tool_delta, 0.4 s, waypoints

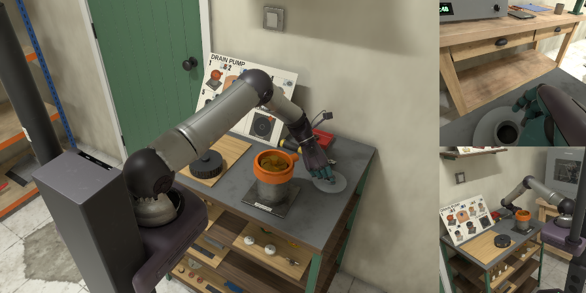R 352 854 909, 51 86 1, 3 0 -100, 41, tips 15 8 125, 15 84 125, 6 44 75, -10 40 66, -21 39 60. Base. Camera 896, -2 62 79, 100 4 0

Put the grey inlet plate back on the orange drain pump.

R491500515500500500492t500505500i500492500m500500500r500500500l500500500 B499500500
